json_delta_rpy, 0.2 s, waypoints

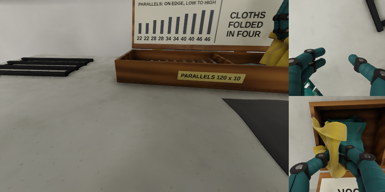R 624 -333 139, 0 1 -100, 0 100 1, 3, tips 0 -15 146, 12 5 147, -12 5 148. L 399 385 156, -1 1 -100, 87 -50 -2, 44, tips 0 31 146, 12 -30 147, -12 -29 147. Base. Head 8 30. Camera 194 13 153, 86 12 -50, 14 -99 0

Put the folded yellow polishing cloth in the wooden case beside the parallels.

{"right": {"position": {"x": -0.1, "y": 8.1, "z": -11.0}, "grip": 0.00, "thumb": {"thumb_x": 0.0, "thumb_y": 9.9, "thumb_z": -3.9}, "index": {"index_x": 0.0, "index_y": -8.7, "index_z": -3.9}, "middle": {"middle_x": 0.0, "middle_y": -9.0, "middle_z": -4.4}}, "left": {"position": {"x": 0.0, "y": 0.1, "z": -0.4}, "grip": 0.34, "thumb": {"thumb_x": 0.0, "thumb_y": 0.7, "thumb_z": 0.0}, "index": {"index_x": 0.0, "index_y": 0.2, "index_z": 0.0}, "middle": {"middle_x": 0.0, "middle_y": -0.2, "middle_z": 0.0}}, "base": {"forward": 0.0, "left": 0.1, "turn_left": 0.0}}
